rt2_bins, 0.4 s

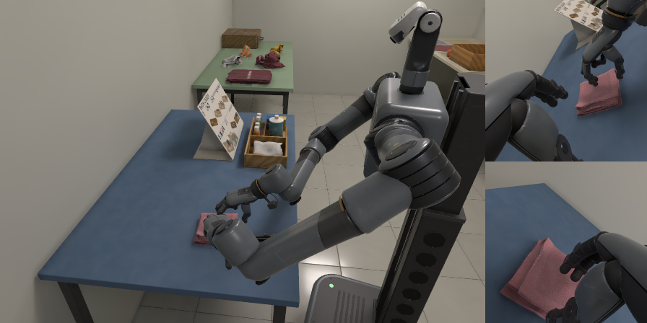R 505 239 55, 20 7 -98, 94 28 21, 50, tips 17 13 124, 27 80 125, 6 80 124, -13 41 66. L 445 443 161, 18 -18 -97, -66 71 -26, 96, tips 17 13 122, 29 -106 123, 6 -107 125, -13 -40 66. Base. Camera 167 990 789, 31 -79 -52, -93 -37 -1

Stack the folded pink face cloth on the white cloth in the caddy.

0 132 127 118 128 130 130 121 128 128 128 128 128 128 128 128 128 128 128 128 128 128 128 128 128 128 0 128 128 128 128 128 128 128 128 128 128 128 128 128 128 128
